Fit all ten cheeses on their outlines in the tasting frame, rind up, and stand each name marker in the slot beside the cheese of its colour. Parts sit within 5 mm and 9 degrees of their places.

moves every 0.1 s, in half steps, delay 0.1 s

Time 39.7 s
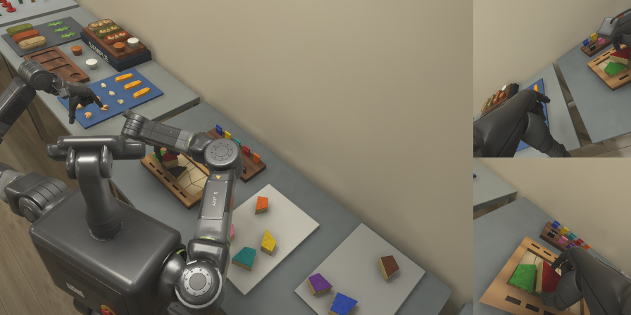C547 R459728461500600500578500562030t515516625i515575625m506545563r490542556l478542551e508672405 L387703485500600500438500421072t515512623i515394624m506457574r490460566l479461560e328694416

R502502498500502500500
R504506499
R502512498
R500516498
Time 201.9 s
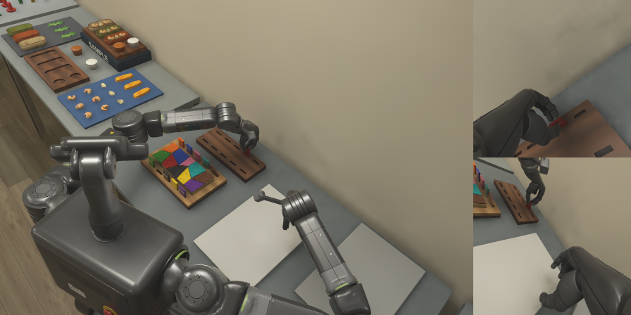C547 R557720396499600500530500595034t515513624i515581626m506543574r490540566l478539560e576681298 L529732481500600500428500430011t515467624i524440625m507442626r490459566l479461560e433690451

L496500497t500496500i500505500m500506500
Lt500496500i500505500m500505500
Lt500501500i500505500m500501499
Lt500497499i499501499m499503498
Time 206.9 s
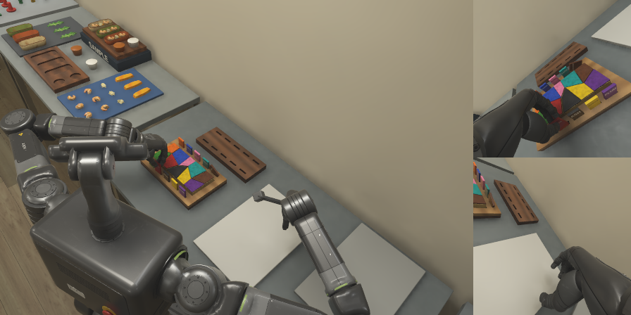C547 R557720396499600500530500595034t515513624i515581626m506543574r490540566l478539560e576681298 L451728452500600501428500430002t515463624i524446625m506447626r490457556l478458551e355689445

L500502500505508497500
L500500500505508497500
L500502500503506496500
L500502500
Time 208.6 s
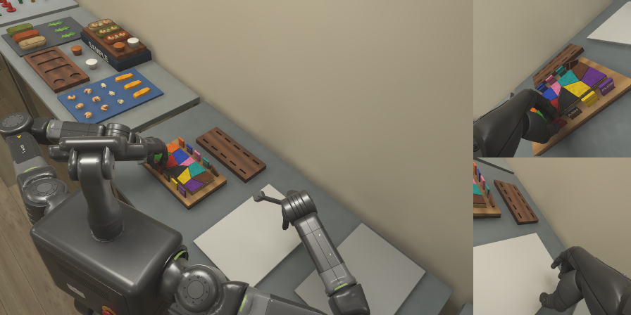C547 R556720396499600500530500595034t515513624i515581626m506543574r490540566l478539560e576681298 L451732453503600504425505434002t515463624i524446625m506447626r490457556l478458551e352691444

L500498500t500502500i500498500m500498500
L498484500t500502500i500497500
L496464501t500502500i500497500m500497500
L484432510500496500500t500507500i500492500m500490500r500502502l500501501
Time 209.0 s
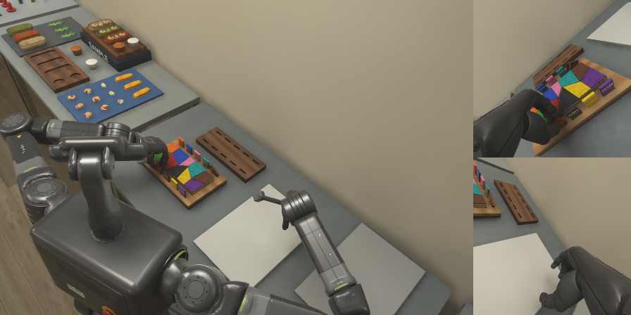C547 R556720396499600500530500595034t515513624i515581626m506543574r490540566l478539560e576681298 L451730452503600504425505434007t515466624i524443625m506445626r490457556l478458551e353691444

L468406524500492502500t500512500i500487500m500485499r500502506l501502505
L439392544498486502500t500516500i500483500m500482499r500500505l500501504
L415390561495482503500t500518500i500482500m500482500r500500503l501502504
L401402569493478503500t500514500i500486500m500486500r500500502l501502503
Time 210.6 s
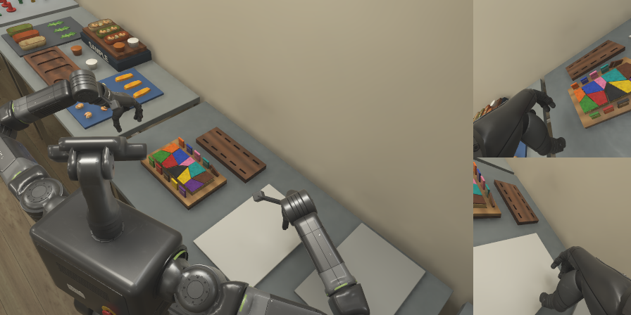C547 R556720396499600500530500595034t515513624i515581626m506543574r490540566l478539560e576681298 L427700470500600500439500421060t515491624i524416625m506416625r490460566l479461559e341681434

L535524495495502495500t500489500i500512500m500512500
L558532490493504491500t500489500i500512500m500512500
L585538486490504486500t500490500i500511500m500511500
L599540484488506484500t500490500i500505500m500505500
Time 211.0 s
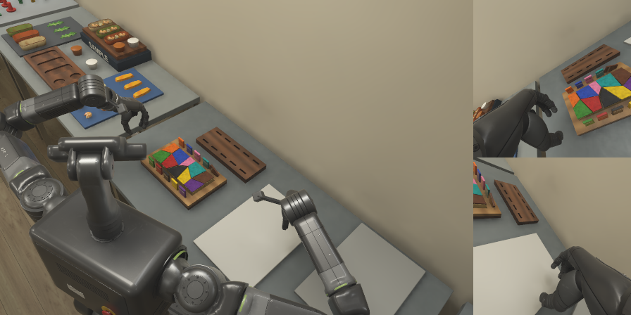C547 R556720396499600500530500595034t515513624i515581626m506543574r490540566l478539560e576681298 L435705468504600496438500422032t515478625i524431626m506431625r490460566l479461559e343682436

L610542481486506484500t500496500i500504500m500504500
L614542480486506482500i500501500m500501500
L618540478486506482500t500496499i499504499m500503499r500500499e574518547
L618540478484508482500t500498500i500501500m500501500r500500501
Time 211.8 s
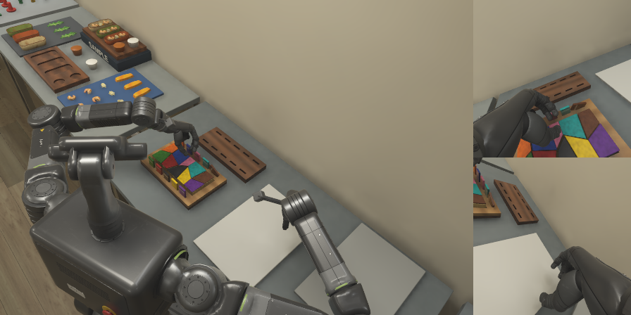C547 R557720396499600500530500595034t515513624i515581626m506543574r490540566l478539560e576681298 L480720460525594475431499428017t515469625i524437625m506437625r490460566l479461559e371690453

L583518485490504488500e566520515
L562518489491504491500e545514510
L535520493
L517520496499500496500
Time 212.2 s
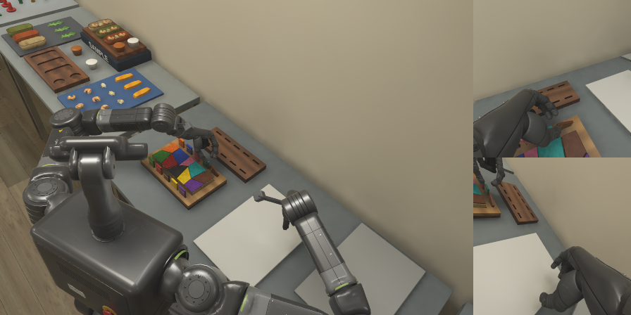C547 R557720396499600500530500595034t515513624i515581626m506543574r490540566l478539560e576681298 L496724457530590468429499430018t515470624i524437625m506436625r490460567l479461559e384695457

hold
L498504500500500498500
hold
hold
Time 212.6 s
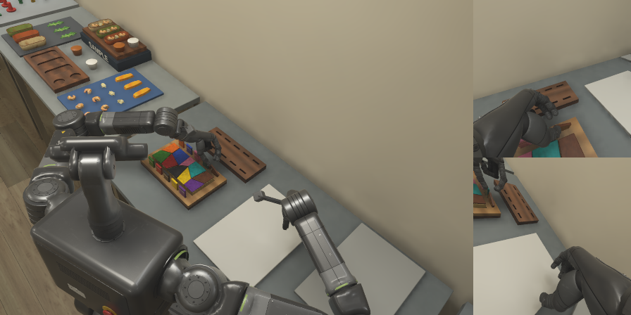C547 R557720396499600500530500595034t515513624i515581626m506543574r490540566l478539560e576681298 L497726457532589468428500430018t515470624i524437625m506436625r490460567l479461559e386697457

hold
hold
hold
L496496499
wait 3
L496510499t500499500i500501500m500502500
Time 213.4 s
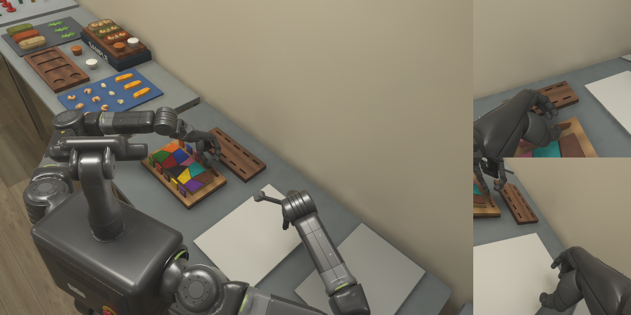C547 R557720396499600500530500595034t515513624i515581626m506543574r490540566l478539560e576681298 L497726457532589468429500430018t515470624i524437625m506436625r490460567l479461559e385697457

L496520499t500496499m500501500r500500499
L496528499t500499500
L496524499t500498500
L498520500t501494498i500502499m500502499r500500498l500499498
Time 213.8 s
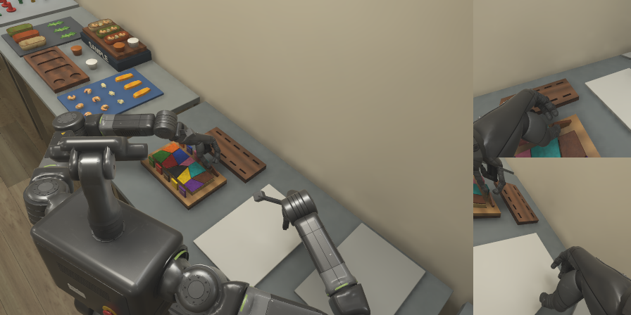C547 R557720396499600500530500595034t515513624i515581626m506543574r490540566l478539560e576681298 L497730457531589468428500430015t515468624i524438625m506437625r490460566l479461559e385698456

L498518500t501500500i500499500m501500500r500500501l500499500
L498516500t500497499i500501500m500502500r500500499l501500500
L498510500t500495499i499503500m500503500r500500497l500500498
L498504500t500493498m500504499r500500497l501500497
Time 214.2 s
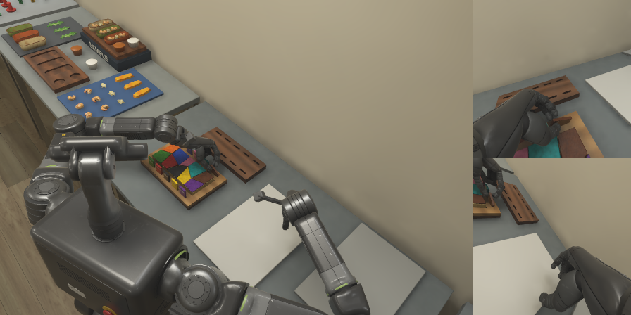C547 R557720396499600500530500595034t515513624i515581626m506543574r490540566l478539560e576681298 L497734457532589468428500430011t516465623i523438625m506439625r490460565l479461559e385700456

Lt499505502i500499501m500499501r500500502l500500501
Lm500497501r500500502l500500502
Lt499508502r500500502
Lt500503500r500500501l500500501
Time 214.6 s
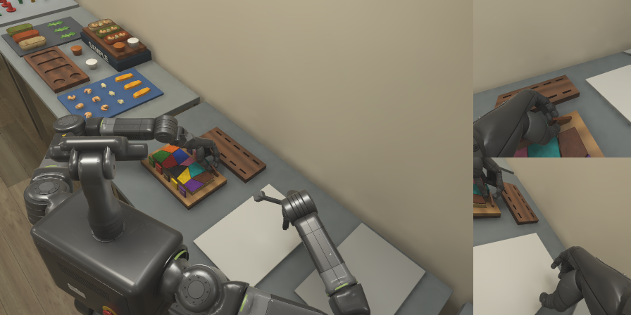C547 R557720396499600500530500595034t515513624i515581626m506543574r490540566l478539560e576681298 L497735457532589468429500430013t515467624i523439626m506439625r490460565l479461559e385701456

Lt500494500i500506500m500505500
Lt500494500
Li500507500m500505500
Lt500495500i500507500m500505500
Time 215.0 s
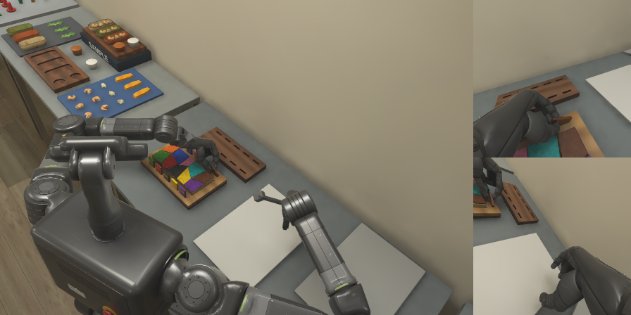C547 R557720396499600500530500595034t515513624i515581626m506543574r490540566l478539560e576681298 L497734457532589468429500430005t515463625i523443626m506442625r490460566l479461559e385701456

Lt501500500i500505500m500505500
Lt501498499i500504498m500501499
Lt501492497i499504497m500501498r500500499l500500499
Lt501486496i499504498m500502498r500500497l500500497
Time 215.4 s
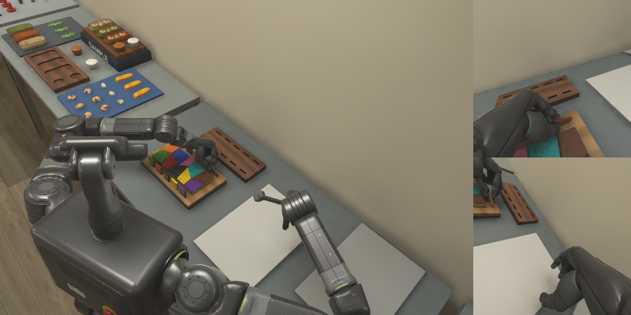C547 R557720396499600500530500595034t515513624i515581626m506543574r490540566l478539560e576681298 L497734457532589468429500430003t515465625i524448626m506445625r490460566l479461559e385701456

Lt501486495i499504497m500504498l501500497
Lt501488496i498506497r500500497
Li498507497m499505498r500500497l501499498
Ll501499498
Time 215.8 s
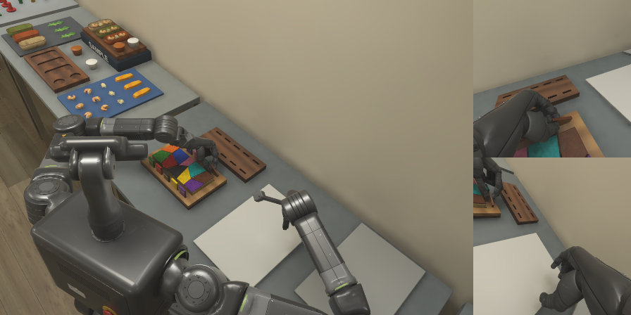C547 R557720396499600500530500595034t515513624i515581626m506543574r490540566l478539560e576681298 L497735457532589468429500430002t515462624i524446626m507444625r490460562l479461556e385701456

Lr500500497l500500498
Lr500500497l500500498
L498496498
L498492498r500499498l500499498
L500486498
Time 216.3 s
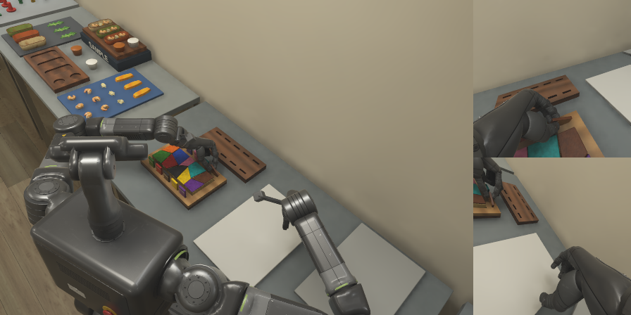C547 R557720396499600500530500595034t515513624i515581626m506543574r490540566l478539560e576681298 L497734456532589468429500430002t515462624i524446626m506444625r490460558l479460553e385701456

L500482498
L501478496r499499499l500499499
L501476494502500502500
L503476492507500507500
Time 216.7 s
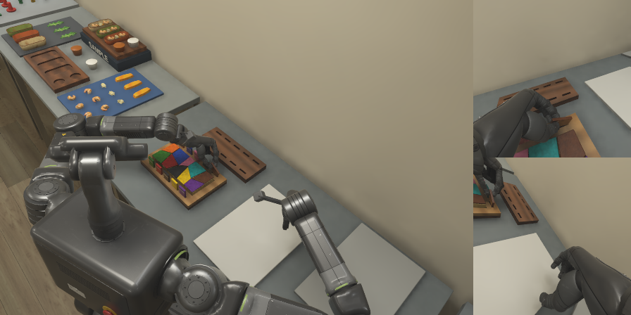C547 R557720396499600500530500595034t515513624i515581626m506543574r490540566l478539560e576681298 L497731456532589468429500430002t514462624i524446626m506444625r490459557l478459552e385700456

L505480493514500512500t502489497r500499499
L508482489520500519500
L508486487525500524500
L508486485528500528500
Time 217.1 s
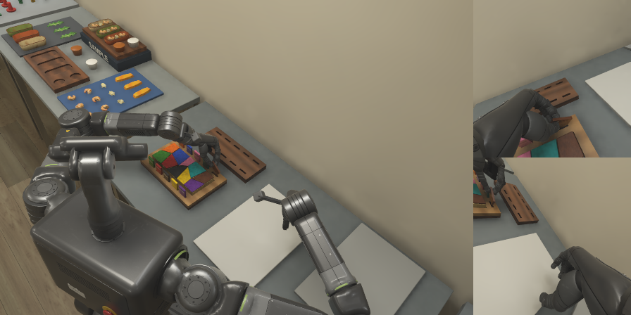C547 R557720396499600500530500595034t515513624i515581626m506543574r490540566l478539560e576681298 L498728455523595477429500430002t515462624i524446626m506444625r490458556l478458551e390696458

L506490487530500529500e556454506
L506492487530500529500
L504496486530500529500
L504498486530500529500
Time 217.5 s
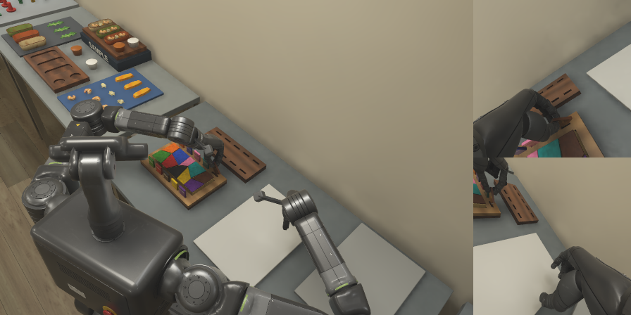C547 R557720396499600500530500595034t515513624i515581626m506543574r490540566l478539560e576681298 L499727453504600497429501430002t515462624i524446626m506444625r490458556l478458551e401687459

L504498488528500528500
L504500488528500528500
L503502490530500531500
L503502490530500529500
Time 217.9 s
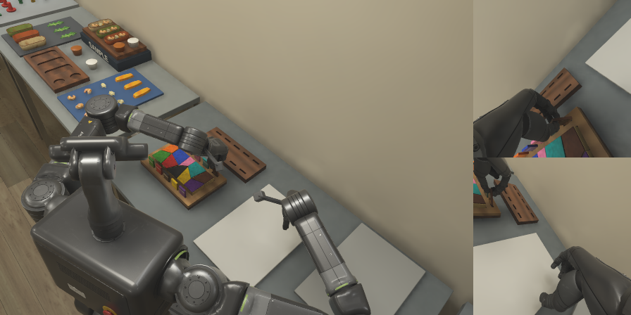C547 R557720396499600500530500595034t515513624i515581626m506543574r490540566l478539560e576681298 L499727451485598516428501430002t515462624i524446626m506444625r490458556l478458551e414681457

L503504490530502529500
L501504492527502526500e560474478
L501506494525500524500
L501506494522500519500
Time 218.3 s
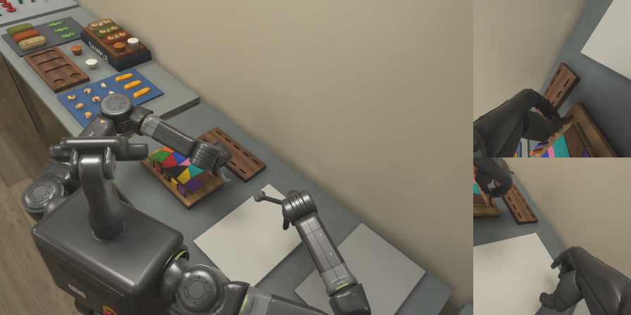C547 R557720396499600500530500595034t515513624i515581626m506543574r490540566l478539560e576681298 L500727451468588534428501431002t515462625i524446626m506444625r490458556l478458551e426676454

L499506496518500517500
L498502498512500512500
L498502498507500507500
L498502498503500505500
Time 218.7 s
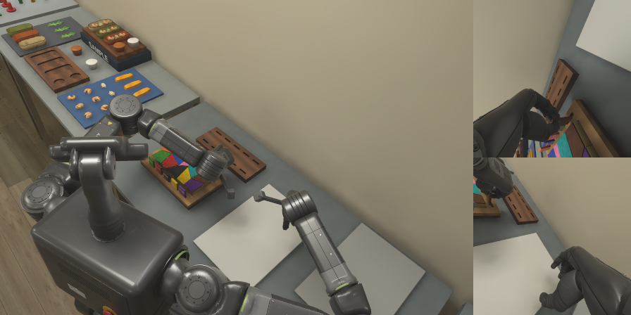C547 R557720396499600500530500595034t515513624i515581626m506543574r490540566l478539560e576681299 L500728451459580544428501431002t515462625i524446626m506444625r490458556l478458551e433674451

hold
hold
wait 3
L500498500502498498500
L502500502
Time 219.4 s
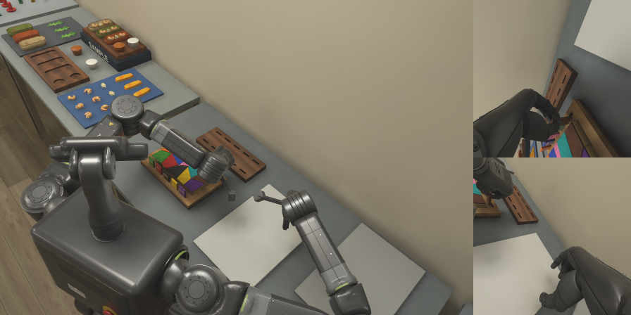C547 R557720396499600500530500595034t515513624i515581626m506543574r490540566l478539560e576681299 L500729450458579544428500431002t515462624i524446626m506444625r490458556l478458551e434674450

L505504505504496501500
L505504507506494501500
L505502505
L502502502
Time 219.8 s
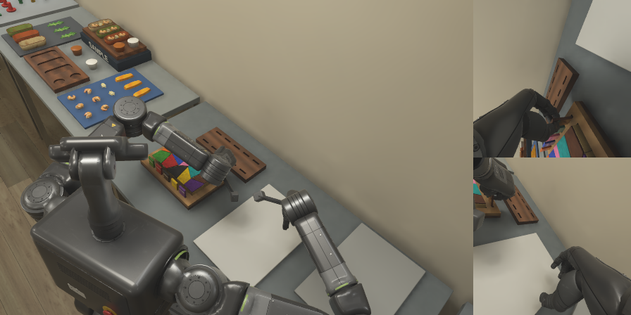C547 R557720396499600500530500595034t515513624i515581626m506543574r490540566l478539560e576681298 L501730451456578545430502429002t515462624i524446626m506444625r490458556l478458551e436675449

L498502500
L496504499
L496506499
L498508500
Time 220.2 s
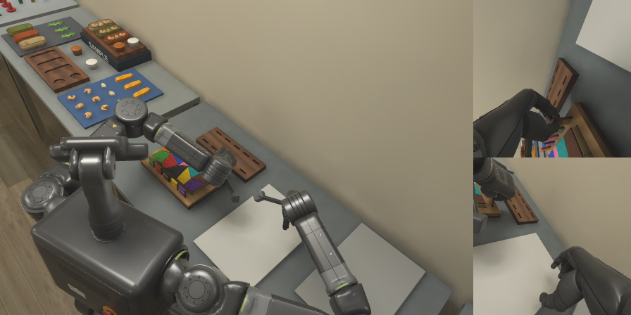C547 R557720396499600500530500595034t515513624i515581626m506543574r490540566l478539560e576681299 L501730452456578546430503428002t515462625i524446626m506444625r490458556l478458551e437676449

L498510500
L498510500
hold
L498502500
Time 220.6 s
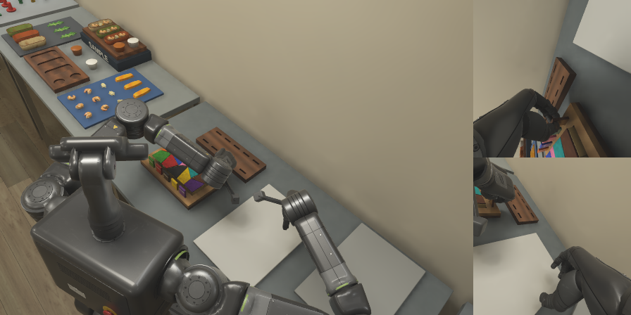C547 R557720396499600500530500595034t515513624i515581626m506543574r490540566l478539560e576681299 L501733452456578545430503428002t515462624i524446626m506444625r490458556l478458551e437677449

hold
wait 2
Lt501491497i499505498m500504498r500499500
L496500499t500497499i500502499m500501499
Lt500501500i500499500m500499500r500501500
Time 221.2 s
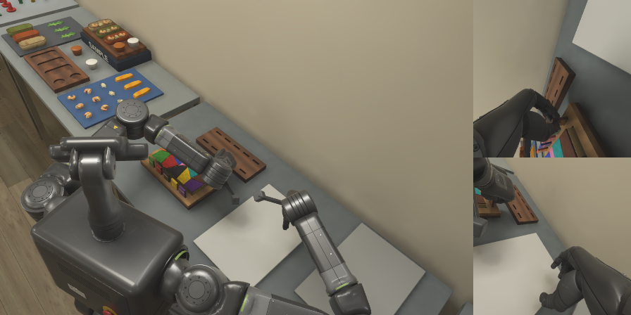C547 R557720396499600500530500595034t515513624i515581626m506543574r490540566l478539560e576681299 L501733452456578546430503428002t515462624i524446626m506444625r490458556l478458551e437677449

Lt500501500i500499500m500499500r500501500
L498498500t500502500i500498500m500498500
Lt500502500i500497500m500497500
Lt500505500i500493500m500494500r500500501l500501501
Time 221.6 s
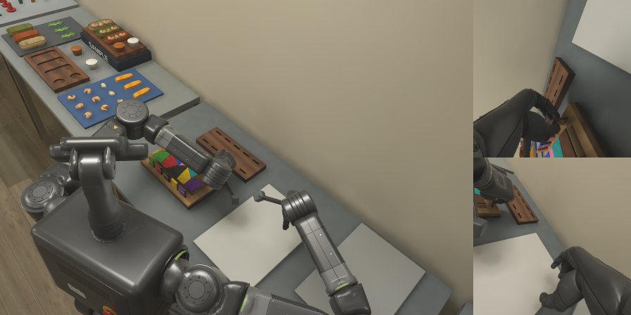C547 R557720396499600500530500595034t515513624i515581626m506543574r490540566l478539560e576681299 L501733452456578546430503428006t514464625i524444626m506442625r490458556l478458551e437677449

Lt501506500i500493500r500501502l500500503
Lr500501506l500501503
Lr500501504l501503504
Lm500499500r500500503l501502504
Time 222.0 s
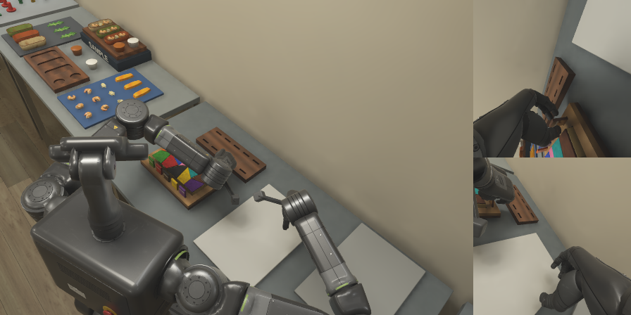C547 R557720396499600500530500595034t515513624i515581626m506543574r490540566l478539560e576681299 L501733452456578546430503428018t515470625i524437626m506437625r490460560l478459554e437677449

L498490498t500503500i500497500m500497500r500500502l501501503
L498478498r500500502
L496458499r500500502l500500502
L490436503500498498500r500500502e488460500
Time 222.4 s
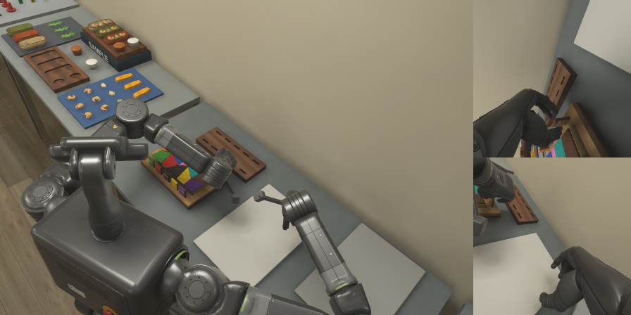C547 R557720396499600500530500595034t515513624i515581626m506543574r490540566l478539560e576681299 L502731452456578546430503428024t515473625i524434626m506434625r490460563l479461558e437677449

L475418507497498495500r500500502e469448506
L456406510493498493500r500500502l500500501e444424510
L429406516488498488500e408410511
L406408523482496483500e375416513
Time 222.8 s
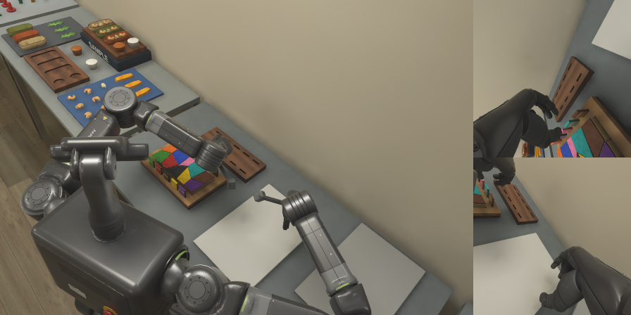C547 R557720396499600500530500595034t515513624i515581626m506543574r490540566l478539560e576681299 L496716453459580543431503428024t515473625i524433626m506434625r490460566l479461559e431667450

L387418528478494481500e350450517
L377438529477494479500e338488515
L372456532477496477500
L370476532477496477500
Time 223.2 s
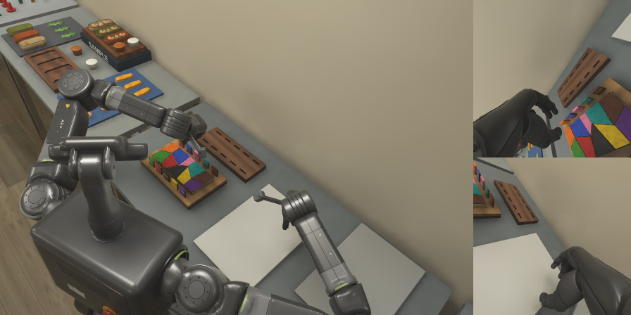C547 R557720396499600500530500595034t515513624i515581626m506543574r490540566l478539560e576681298 L475702458469590530434502425024t515473625i524433626m506434625r490460566l479461560e404656453

L372488532477494477500
L372494532479494477500
L372496532479494477500
L374498533479494477500
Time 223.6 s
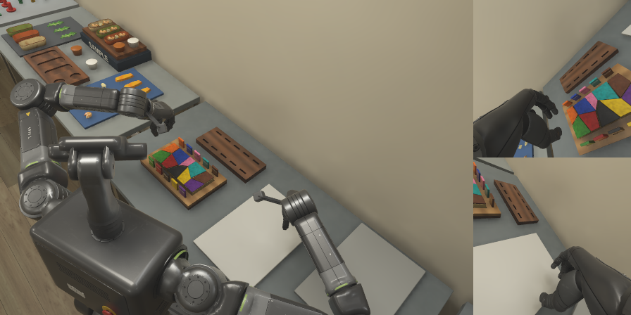C547 R557720396499600500530500595034t515513624i515581626m506543574r490540566l478539560e576681298 L451700464484597515436502423024t515473625i524433626m506434625r490460566l479461560e370665450

L387498530481494479500
L401498526482496481500
L426498520488498486500
L454498512493498491500
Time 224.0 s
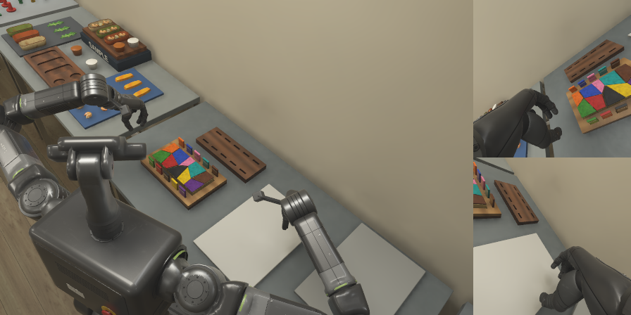C547 R556720396499600500530500595034t515513624i515581626m506543574r490540566l478539560e576681298 L431700469498600503439500421024t515473625i524433626m506434625r490460566l479461560e345675437

L479500505496498497500
L494500501
hold
L500498502500500500500
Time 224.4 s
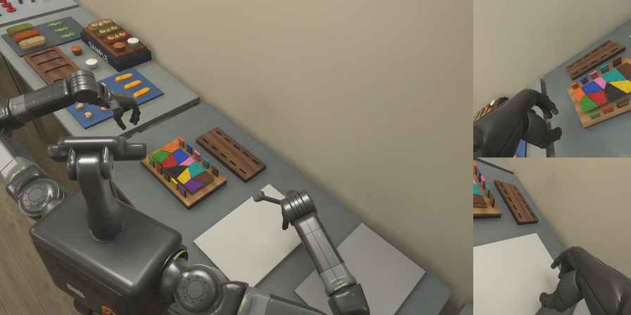C547 R556720396499600500530500595034t515513624i515581626m506543574r490540566l478539560e576681298 L426700469500600500439500420024t515473625i524433626m506434625r490460566l479461560e340678432

hold
L500498500
hold
hold
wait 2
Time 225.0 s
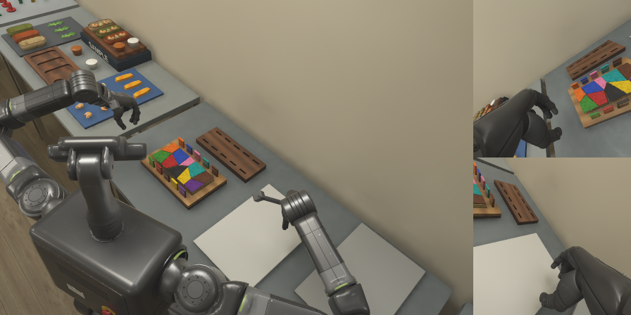C547 R556720396499600500530500595034t515513624i515581626m506543574r490540566l478539560e576681298 L426700470500600500439500420024t515473625i524433626m506434625r490460566l479461560e339678432

L504500501
hold
hold
hold
hold
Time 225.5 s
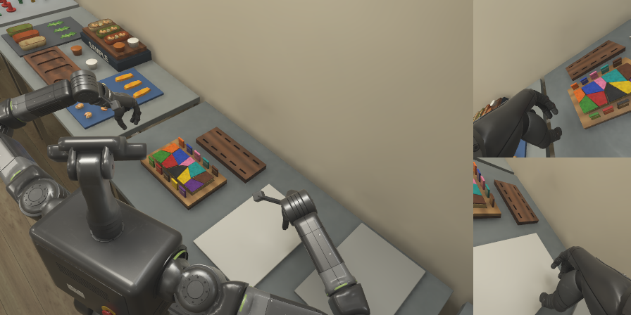C547 R556720396499600500530500595034t515513624i515581626m506543574r490540566l478539560e576681298 L427700470500600500439500420024t515473625i524433626m506434625r490460566l479461560e340678432

hold
hold
hold
hold
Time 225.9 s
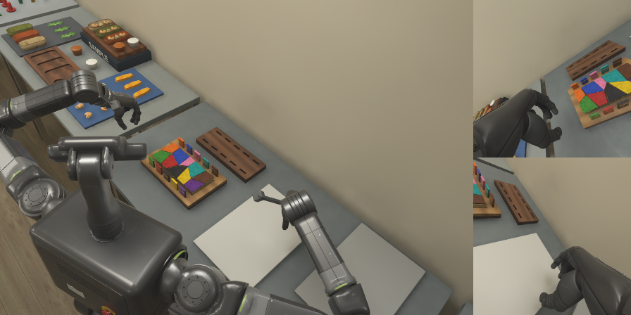C547 R556720396499600500530500595034t515513624i515581626m506543574r490540566l478539560e576681298 L427700470500600500439500420024t515473625i524433626m506434625r490460566l479461560e340678432

hold
hold
hold
hold
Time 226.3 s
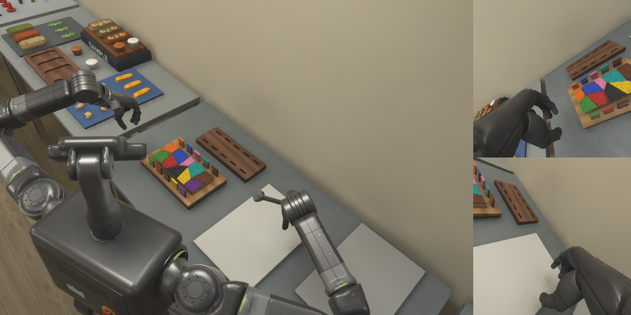C547 R556720396499600500530500595034t515513624i515581626m506543574r490540566l478539560e576681298 L427700470500600500439500420024t515473625i524433626m506434625r490460566l479461560e340678432

done
